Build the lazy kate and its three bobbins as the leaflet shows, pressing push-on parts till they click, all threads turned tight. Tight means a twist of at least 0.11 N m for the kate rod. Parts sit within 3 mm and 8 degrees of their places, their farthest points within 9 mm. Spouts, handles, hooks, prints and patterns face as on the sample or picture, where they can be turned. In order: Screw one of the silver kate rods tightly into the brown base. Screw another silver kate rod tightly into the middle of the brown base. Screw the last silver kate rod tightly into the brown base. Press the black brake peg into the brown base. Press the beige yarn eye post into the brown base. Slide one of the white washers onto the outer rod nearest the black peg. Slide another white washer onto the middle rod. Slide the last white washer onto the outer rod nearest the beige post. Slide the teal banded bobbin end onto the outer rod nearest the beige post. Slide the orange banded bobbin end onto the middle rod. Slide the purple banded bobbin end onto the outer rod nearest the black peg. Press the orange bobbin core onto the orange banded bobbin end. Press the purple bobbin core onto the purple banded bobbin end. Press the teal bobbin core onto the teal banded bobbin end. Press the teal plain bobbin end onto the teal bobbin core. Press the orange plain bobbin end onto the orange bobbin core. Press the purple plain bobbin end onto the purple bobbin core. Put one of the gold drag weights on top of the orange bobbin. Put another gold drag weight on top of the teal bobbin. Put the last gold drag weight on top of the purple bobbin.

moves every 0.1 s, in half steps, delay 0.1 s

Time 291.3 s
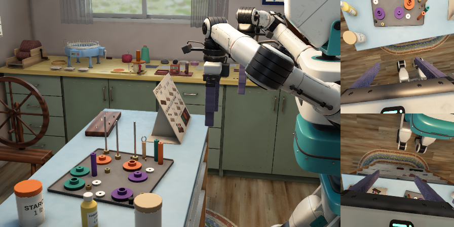C519 R566598610500600500481500402128e604543673 L532600533500600500519500598128e555545462

hold
R500494500 L500494500
R500482500e500482500 L500482500e500482500
R500466500e500464500 L500466500e500464500
R500454500e500456500 L500454500e500456500
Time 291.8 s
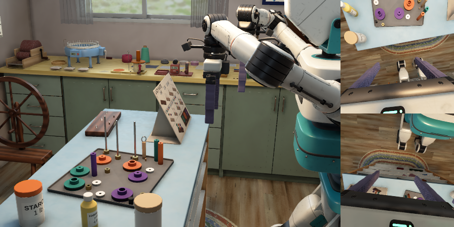C519 R566595610500600500481500402128e604542673 L532597533500600500519500598128e555544462

R500448500e501456498 L500450500e501456503
R500454500e501460498 L500454500e500460500
R500464500e500462500 L500462500e500462500
R500468500e499464502 L500468500e500462500
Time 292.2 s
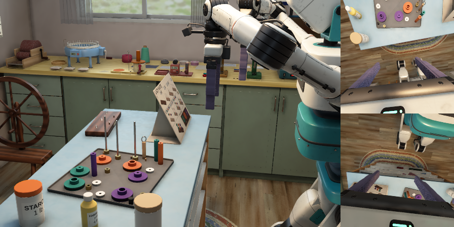C519 R566584610500600500481500402128e604532673 L532586533500600500519500598128e555534463

R500476500e499466502 L500476500e499466497
hold
hold
hold
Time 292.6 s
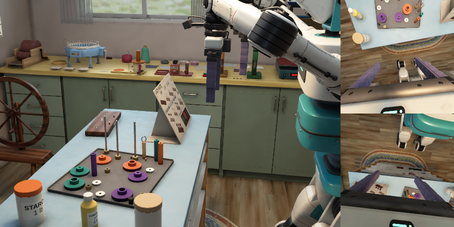C519 R567580610500600500481500402128e604526673 L532583533500600500519500598128e555527462

hold
hold
B500500499
B500500492
B500500481
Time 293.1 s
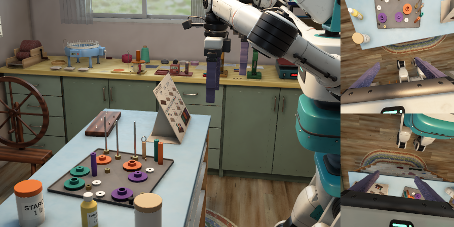C519 R567580610500600500481500402128e605526673 L532582533500600500519500598128e555528462

B500500468
R501500503 L501500503 B500500457
B500500448
B500500440
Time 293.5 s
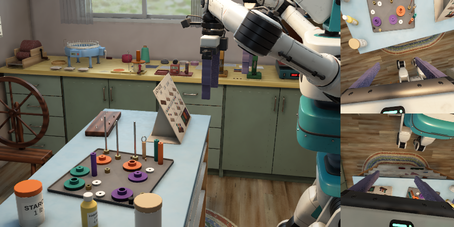C519 R572580616500600500472500404128e616526676 L530582543500600500528500596128e547528471

L499500502 B500500434
R502500501 B500500429
B500500426
B500500426
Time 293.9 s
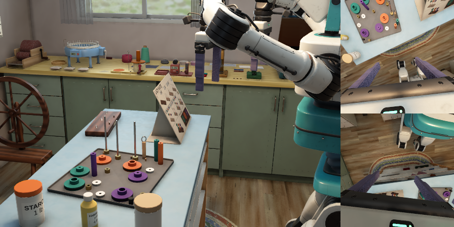C519 R587580629500600500453500412128e641526679 L530583565500600500547500588128e532528491

B500500427
B500500430
B500500435
B500500443
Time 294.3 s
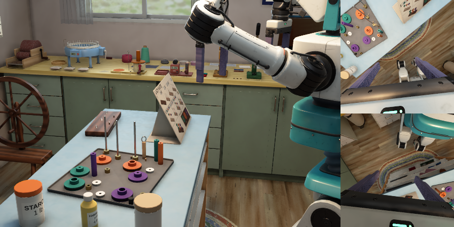C519 R605580639500600500434500425128e670526675 L536583590500600500566500575128e521528518

B500500451
B500500461
R498500499 B500500472
L499500497 B500500483
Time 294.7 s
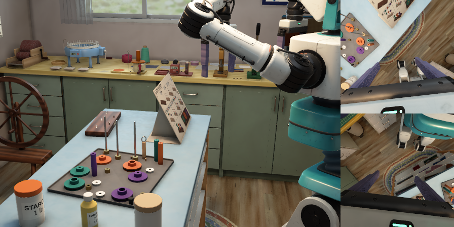C519 R619580643500600500423500436128e689526669 L543582606500600500577500564128e517528537

B501500493
R498500499 B507500494
B518500485
B529499474
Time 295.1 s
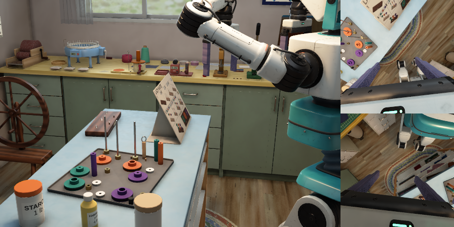C519 R622580644500600500421500439128e692526668 L545582609500600500579500561128e516528542

B539499465
B547498457
R501500503 L499500502 B554498451
R501500503 B559497446
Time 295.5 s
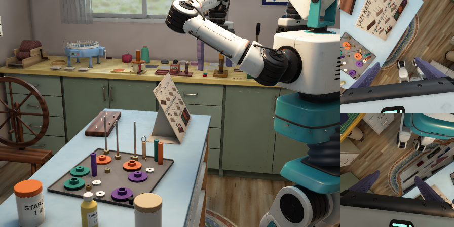C519 R622580659500600500415500447128e694526675 L542582633500600500585500553128e506528568

B563497443
B564496441
L502500501 B564496441
B562497444
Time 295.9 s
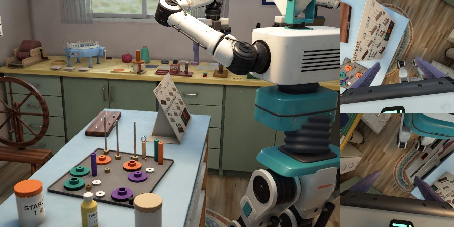C519 R626580684500600500407500463128e700526687 L542582672500600500593500537128e496528614

B557497448
B551497453
B544498460
B535499468
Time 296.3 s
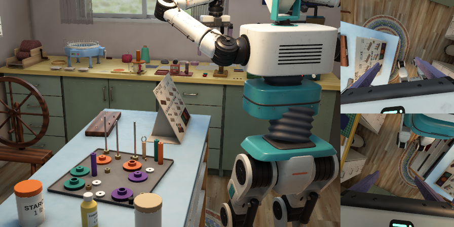C519 R633580707500600500402500479128e707526697 L549583709500600500598500521128e494528659

B525500476
B515500486
R499498497 L498498495
B500500503
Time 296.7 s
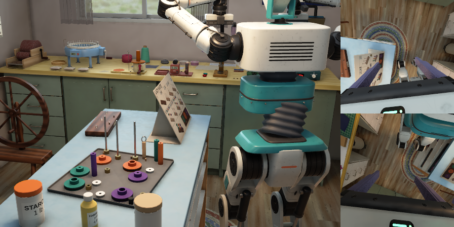C519 R638580717500600500401500486128e711526701 L554583725500600500599500514128e495528680

B499500508
B500500513
B500500517
B500500521
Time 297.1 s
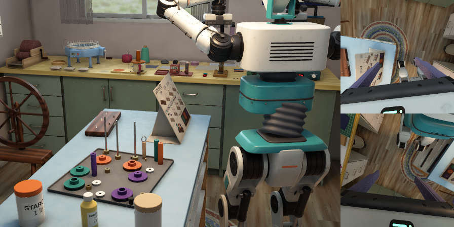C519 R636580717500600500401500484128e709526703 L552582723500600500599500516128e494528677

B501500526
B501500530
B500500534
R498500499 B500500539
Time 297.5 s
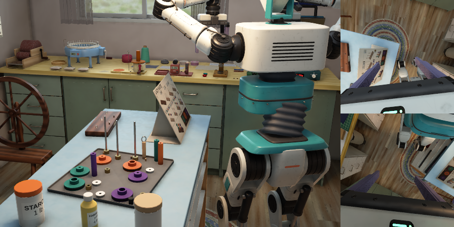C519 R629580719500600500403500476128e703526711 L544582719500600500597500524128e490528668

L499500497 B500500543
B500500547
B500500551
B500500554
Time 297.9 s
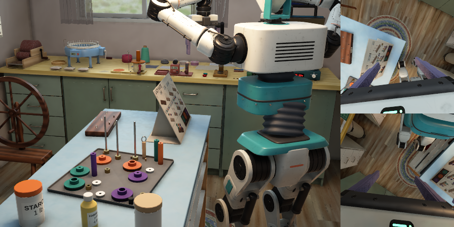C519 R617580721500600500407500464128e691526723 L533582709500600500593500536128e486528652

B500500557
B500500561
B500500564
B500500567
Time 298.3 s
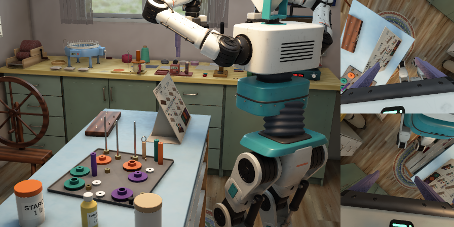C519 R600580721500600500415500448128e672526736 L520582695500600500585500552128e484528630

B500500570
B500500573
B500500575
R498500499 B500500576
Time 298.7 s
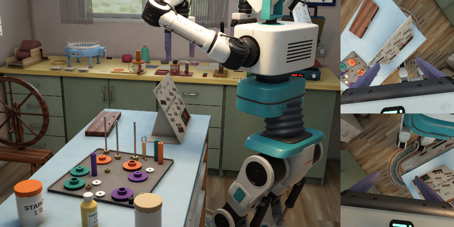C519 R580580717500600500428500430128e647526748 L507582674500600500572500570128e486528603

B500500578
B500500580
L499500497 B500500581
B500500582
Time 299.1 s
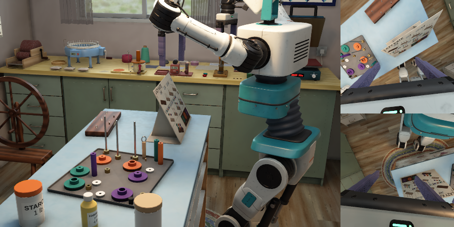C519 R559580708500600500447500415128e617526754 L499582648500600500553500585128e496528574

L500500500 B500500583
B500500584
B500500585
B500500584
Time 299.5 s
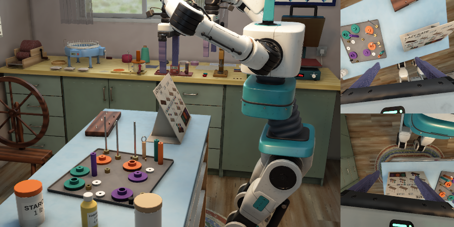C519 R540580693500600500471500404128e584526752 L498583620500600500529500596128e514528547

B500500584
B500500583
B500500583
B500500582
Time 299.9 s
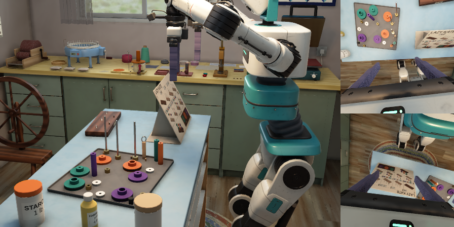C519 R526580673500600500497500400128e553526742 L504583591500600500503500600128e538528525

B500500581
B500500579
B500500577
B500500575
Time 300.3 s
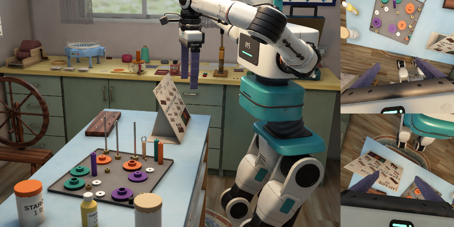C519 R517580651500600500522500402128e526526724 L517583566500600500478500597128e567528511

B500500573
B500500571
B500500568
B500500565
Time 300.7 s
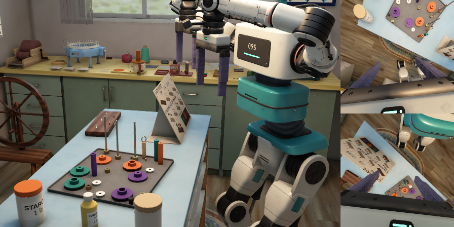C519 R514580630500600500544500410128e506526703 L533583547500600500456500590128e594528505

R499500502 B500500563
B500500560
B500500556
B500500552
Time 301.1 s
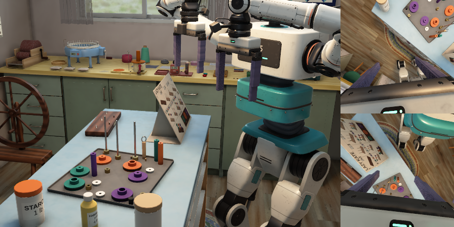C519 R516580611500600500561500421128e494526682 L551583534500600500439500579128e619528505

B500500548
B500500544
B500500540
L497500501 B500500536
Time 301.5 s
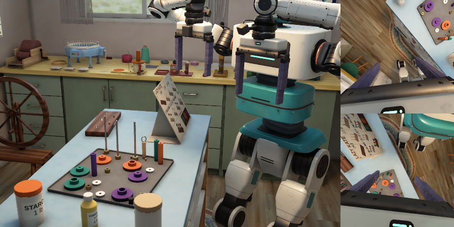C519 R520580598500600500572500431128e487526664 L566583526500600500428500569128e638528508

B500500532
B500500528
B500500524
R499500502 B500500519
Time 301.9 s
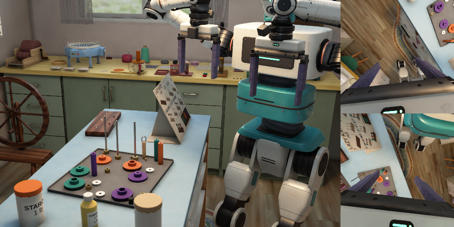C519 R523580589500600500579500439128e484526651 L576583523500600500421500561128e650528512

B500500514
B500500509
B500500505
hold
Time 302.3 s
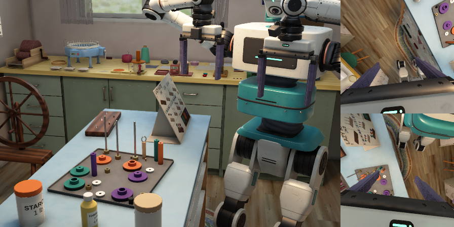C519 R525580585500600500582500442128e483526646 L581583522500600500418500558128e655528514

hold
hold
R486510504500504500500
R468522506500508500500
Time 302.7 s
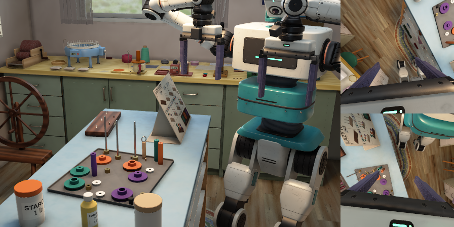C519 R525580585500600500582500442128e483526645 L582583521500600500418500557128e655528514

R446538509500514500500
R431550510500518500500
R421556513500520500500
R417558513500522500500e487540548
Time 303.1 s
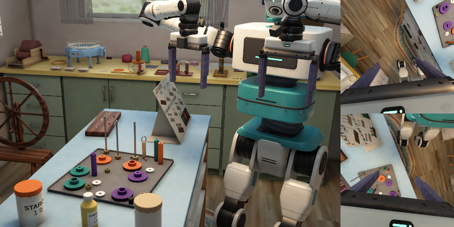C519 R512590587500600500574500433128e479533652 L582583521500600500418500557128e655528514

R415558512499522502500
R415558512499522502460
R416560515500522500460
R414560514499522502460
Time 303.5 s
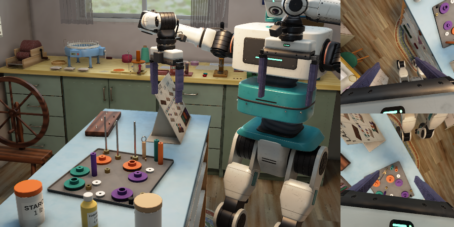C519 R493603590501600500562499421128e477543662 L582582521500600500418500557128e655528514

R415558512501522503460
R418556511501520503460
R428550511499518502460e500514517
R442542509499516502460
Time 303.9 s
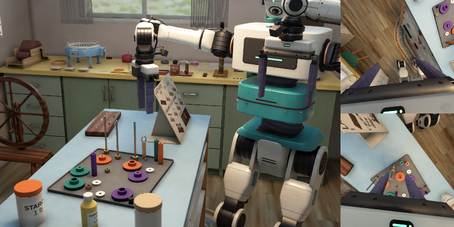C519 R475616593501600500548500412048e476550667 L582582521500600500418500557128e655528514

R459528507499512502500
R475518504
R485510501499504502500
R491506501
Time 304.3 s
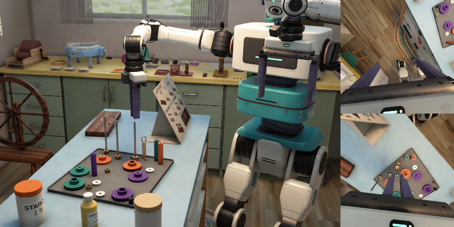C519 R466622594500600500542500409019e476552669 L582583521500600500418500557128e655528514

R496502501
hold
hold
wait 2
R500516500
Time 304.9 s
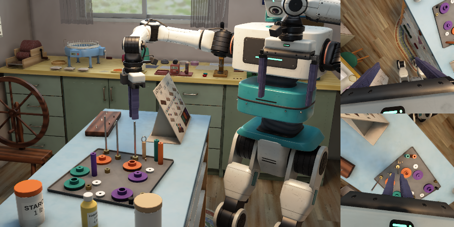C519 R466622594500600500541500409019e476552669 L582583521500600500418500557128e655528514

R501538498
R501560498
R503572499
R503572499
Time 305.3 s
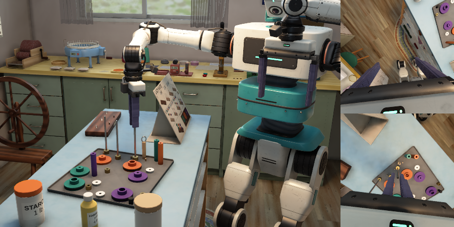C519 R466632594500600500541500409019e475554668 L582583521500600500418500557128e655528514

R501566498
R500548500
R502530501
R500518500
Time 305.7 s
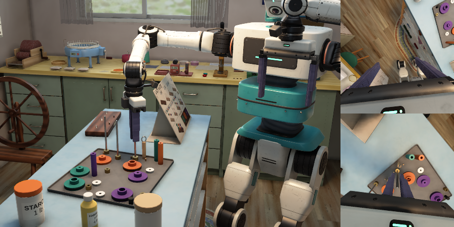C519 R466645594500600500541500409019e475558666 L582583521500600500418500557128e655528514

R500510500
R500504500e500496500
R500502500e500496500
Re500498500
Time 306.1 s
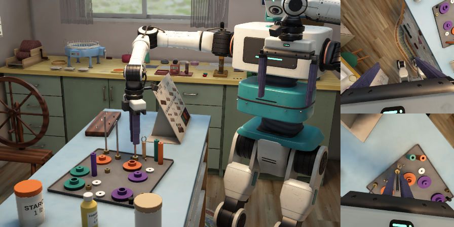C519 R466647594500600500541500409019e475558665 L582582521500600500418500557128e655528514

R500500500500500500482
hold
hold
hold
hold
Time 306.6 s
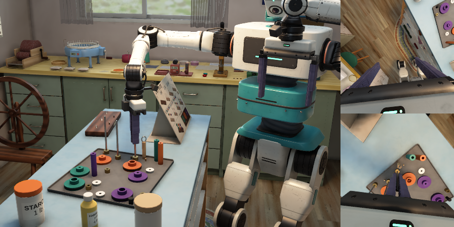C519 R466647594500600500541500409006e475558665 L582583521500600500418500557128e655528514

hold
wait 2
R500482500
R500460500
R500432500
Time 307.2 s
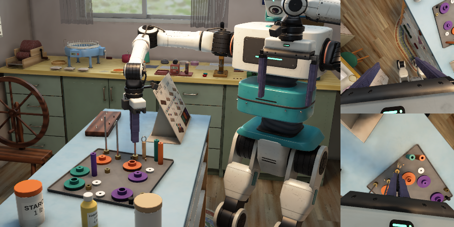C519 R466645594500600500541500409006e475558666 L582583521500600500418500557128e655528514

R499412502
R496404511501502498500
R491408526501506498500
R476438555500512500500
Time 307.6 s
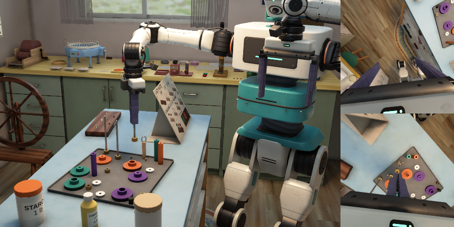C519 R465625596500600500540500408006e476554669 L582583521500600500418500557128e655528514

R467472582500518500500
R462496595500520500500
R460508596502520501500
R460512596502520501500
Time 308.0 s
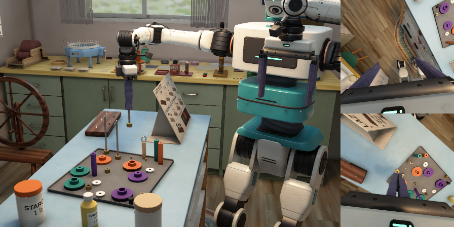C519 R458620614500600499527499404006e480557684 L582582522500600500418500557128e655528514

R460514596503520499500
R460514596502520501500e536530553
R460512596502520501500e537532547
R462512597500518500500e534532542
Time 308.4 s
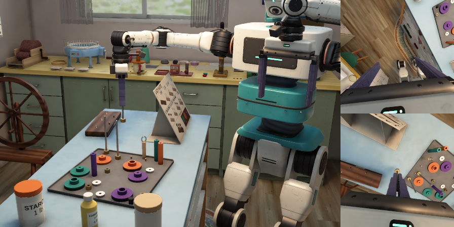C519 R449623635500600500512500401006e487563697 L582583521500600500418500557128e655528514

R462512597500518500500e534528537
R460512596502520501500
R460512594502520501500
R460512596502520501500
